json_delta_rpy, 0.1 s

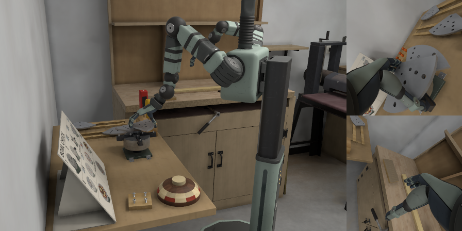R 416 -344 326, 0 -2 -100, 99 -17 1, 81, tips 13 -10 103, 18 89 104, 3 90 105, -11 90 102. L 446 259 129, 7 7 -100, -84 -53 -9, 81, tips 14 19 98, 18 -98 99, 4 -98 101, -10 -93 100. Base. Camera -307 1466 654, 42 -85 -32, -90 -44 1

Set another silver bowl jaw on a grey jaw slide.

{"right": {"position": {"x": -0.1, "y": -0.5, "z": -0.1}}, "left": {"position": {"x": -7.8, "y": -4.8, "z": -3.4}, "rotation": {"roll": 0.1, "pitch": -0.2, "yaw": 2.7}}}
